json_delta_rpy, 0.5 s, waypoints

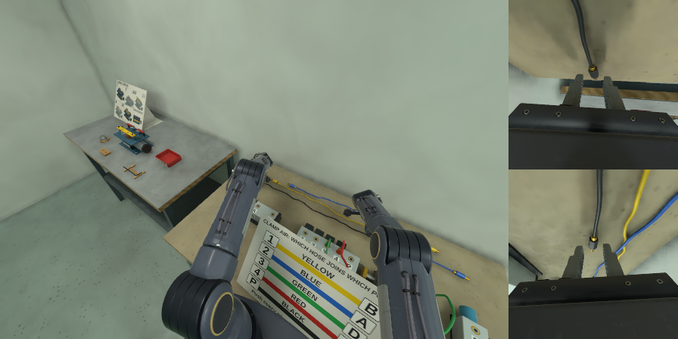R 676 -137 42, 15 -52 -84, 98 17 7, 30. L 670 547 42, 20 60 -77, -97 24 -7, 31. Base. Camera 43 50 795, 60 43 -68, 58 -81 0

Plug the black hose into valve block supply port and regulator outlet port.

{"right": {"position": {"x": 5.2, "y": -15.9, "z": -25.7}, "rotation": {"roll": 0.0, "pitch": -0.1, "yaw": 0.1}}, "left": {"position": {"x": 6.3, "y": 20.7, "z": -26.9}, "rotation": {"roll": 1.7, "pitch": -0.5, "yaw": -0.1}}, "base": {"forward": -0.1, "left": 0.0, "turn_left": 0.0}}
